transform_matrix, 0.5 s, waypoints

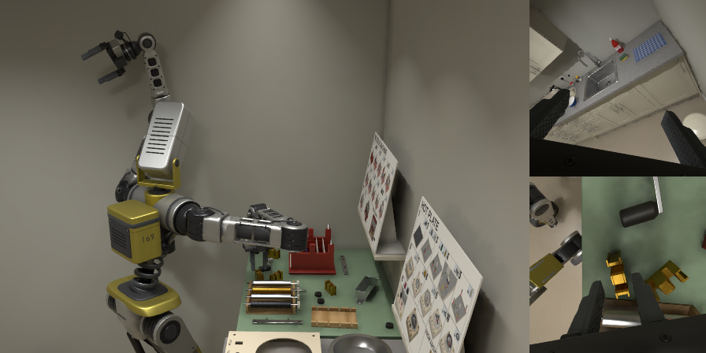R 309 -205 919, -1 0 -100, 89 -46 -1, 34. L -21 277 1624, -78 47 -42, 59 31 -75, 110. Base. Camera -906 -1544 1806, 65 70 -29, 73 -68 -1
right matrix: 0.456 0.890 -0.010 0.309 0.890 -0.456 0.005 -0.205 -0.001 -0.011 -1.000 0.919; gripper: 0.034
left matrix: 0.217 0.587 -0.780 -0.021 0.828 0.312 0.465 0.277 0.516 -0.747 -0.419 1.624; gripper: 0.110
base: 0.000 0.000 0.000

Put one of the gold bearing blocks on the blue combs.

right matrix: 0.457 0.889 -0.009 0.309 0.889 -0.457 0.005 -0.205 0.001 -0.010 -1.000 0.886
left matrix: 0.217 0.587 -0.780 -0.021 0.828 0.312 0.465 0.277 0.516 -0.747 -0.418 1.624
